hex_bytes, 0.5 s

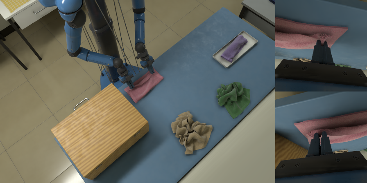R -152 1569 794, 37 82 -43, 76 0 65, 8. L 4 1569 919, 37 82 -44, 77 0 64, 4. Base. Camera 2425, -6 90 43, 100 7 0

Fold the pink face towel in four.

87780F7C8800800800EEF71F805849800800800FFF800800800
